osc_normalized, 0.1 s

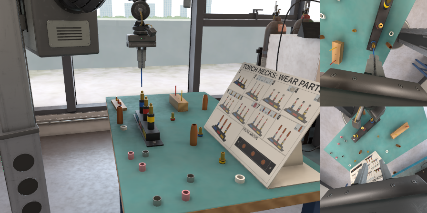R 466 -181 471, 1 0 -100, 71 71 0, 34. L 360 -34 242, 0 0 -100, -97 25 0, 3. Base. Camera -170 -965 414, 53 79 -31, 83 -55 1

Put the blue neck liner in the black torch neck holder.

[0.000, 0.000, 0.000, 0.000, 0.000, 0.000, 0.38, -0.001, 0.002, -0.017, 0.000, 0.000, 0.000, 1.00, 0.000, 0.000, 0.000]
